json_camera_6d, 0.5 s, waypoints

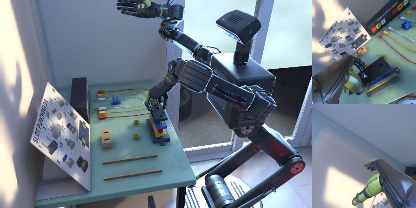R -117 -420 1163, -72 20 -66, -68 -40 62, 96, tips 15 -12 123, 21 106 124, 4 106 125, -13 107 122, -28 104 102. L 7 16 1266, 2 87 50, 98 -13 18, 44, tips 15 -17 125, 23 -75 125, 5 -75 125, -10 -43 56, -22 -42 51. Camera 815, 0 -85 -52
{"right": {"position": [-0.117, -0.420, 1.163], "rotation": [0.141, -0.894, -0.426, -0.679, -0.400, 0.616], "gripper": 0.096, "thumb": [0.015, -0.012, 0.123], "index": [0.021, 0.106, 0.124], "middle": [0.004, 0.106, 0.125], "ring": [-0.013, 0.107, 0.122], "little": [-0.028, 0.104, 0.102]}, "left": {"position": [0.007, 0.016, 1.266], "rotation": [-0.216, -0.480, 0.850, 0.976, -0.127, 0.177], "gripper": 0.044, "thumb": [0.015, -0.017, 0.125], "index": [0.023, -0.075, 0.125], "middle": [0.005, -0.075, 0.125], "ring": [-0.010, -0.043, 0.056], "little": [-0.022, -0.042, 0.051]}}

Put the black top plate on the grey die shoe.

{"right": {"position": [-0.116, -0.420, 1.163], "rotation": [0.141, -0.893, -0.427, -0.679, -0.401, 0.615], "gripper": 0.096, "thumb": [0.015, -0.012, 0.123], "index": [0.021, 0.106, 0.124], "middle": [0.004, 0.106, 0.125], "ring": [-0.013, 0.107, 0.122], "little": [-0.028, 0.104, 0.102]}, "left": {"position": [0.007, 0.030, 1.275], "rotation": [-0.216, -0.480, 0.850, 0.976, -0.126, 0.177], "gripper": 0.029, "thumb": [0.018, -0.059, 0.110], "index": [0.021, -0.053, 0.119], "middle": [0.005, -0.054, 0.118], "ring": [-0.010, -0.043, 0.056], "little": [-0.021, -0.041, 0.052]}}
